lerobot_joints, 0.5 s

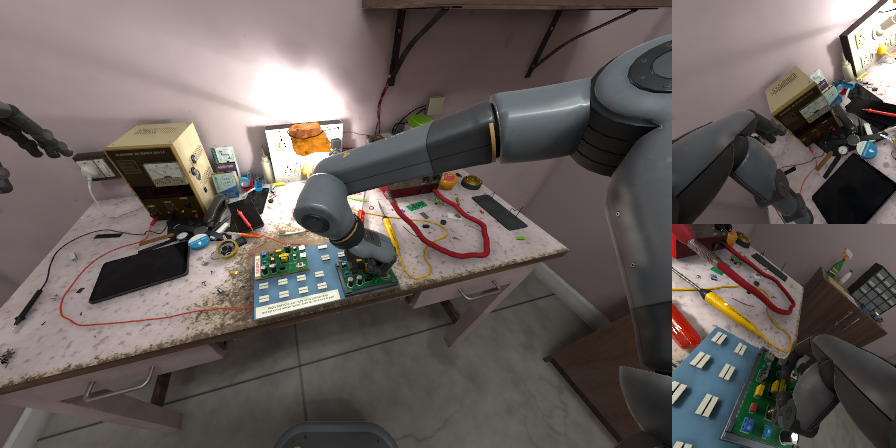R joints 114 42 -107 104 -78 96 -20, 430 -73 51, 1 3 -100, 7 -100 -3, 8, tips 17 29 107, 25 61 108, 6 45 64, -13 42 57. L joints -15 93 49 109 87 -88 28, 467 500 284, 0 0 -100, -98 -20 1, 96, tips 17 13 122, 29 -106 123, 6 -107 125, -18 -107 121. Torso joints 464. Base. Head 0 43. Camera 132 0 464, 73 0 -68, 0 -100 0
{"right_j1.pos": 114.2, "right_j2.pos": 42.2, "right_j3.pos": -106.7, "right_j4.pos": 103.7, "right_j5.pos": -77.6, "right_j6.pos": 96.0, "right_j7.pos": -19.7, "right_grip.pos": 8, "right_thumb_x.pos": 17.1, "right_thumb_y.pos": 28.8, "right_thumb_z.pos": 107.5, "right_index_x.pos": 25.2, "right_index_y.pos": 61.1, "right_index_z.pos": 108.4, "right_middle_x.pos": 5.6, "right_middle_y.pos": 44.7, "right_middle_z.pos": 64.0, "right_ring_x.pos": -13.5, "right_ring_y.pos": 41.9, "right_ring_z.pos": 57.2, "left_j1.pos": -15.4, "left_j2.pos": 93.0, "left_j3.pos": 48.6, "left_j4.pos": 108.8, "left_j5.pos": 87.4, "left_j6.pos": -88.3, "left_j7.pos": 27.5, "left_grip.pos": 100, "left_thumb_x.pos": 16.9, "left_thumb_y.pos": 12.7, "left_thumb_z.pos": 121.9, "left_index_x.pos": 29.1, "left_index_y.pos": -106.0, "left_index_z.pos": 123.5, "left_middle_x.pos": 5.6, "left_middle_y.pos": -106.9, "left_middle_z.pos": 124.6, "left_ring_x.pos": -18.0, "left_ring_y.pos": -107.0, "left_ring_z.pos": 121.0, "t1.pos": 463.9, "forward.pos": 0.0, "left.pos": 0.0, "turn_left.pos": 0.0, "pan.pos": 0.0, "tilt.pos": 43.0}

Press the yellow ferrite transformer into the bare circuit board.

{"right_j1.pos": 114.2, "right_j2.pos": 42.5, "right_j3.pos": -106.7, "right_j4.pos": 104.0, "right_j5.pos": -77.6, "right_j6.pos": 96.0, "right_j7.pos": -19.7, "right_grip.pos": 9, "right_thumb_x.pos": 17.1, "right_thumb_y.pos": 27.2, "right_thumb_z.pos": 107.7, "right_index_x.pos": 25.2, "right_index_y.pos": 62.4, "right_index_z.pos": 108.7, "right_middle_x.pos": 5.6, "right_middle_y.pos": 44.2, "right_middle_z.pos": 64.6, "right_ring_x.pos": -13.3, "right_ring_y.pos": 41.6, "right_ring_z.pos": 57.4, "left_j1.pos": -15.4, "left_j2.pos": 93.1, "left_j3.pos": 48.6, "left_j4.pos": 108.8, "left_j5.pos": 87.5, "left_j6.pos": -88.3, "left_j7.pos": 27.5, "left_grip.pos": 100, "left_thumb_x.pos": 16.9, "left_thumb_y.pos": 12.7, "left_thumb_z.pos": 121.9, "left_index_x.pos": 29.1, "left_index_y.pos": -106.0, "left_index_z.pos": 123.5, "left_middle_x.pos": 5.6, "left_middle_y.pos": -106.9, "left_middle_z.pos": 124.6, "left_ring_x.pos": -18.0, "left_ring_y.pos": -107.0, "left_ring_z.pos": 121.0, "t1.pos": 463.6, "forward.pos": 0.0, "left.pos": 0.0, "turn_left.pos": 0.0, "pan.pos": 0.0, "tilt.pos": 43.0}
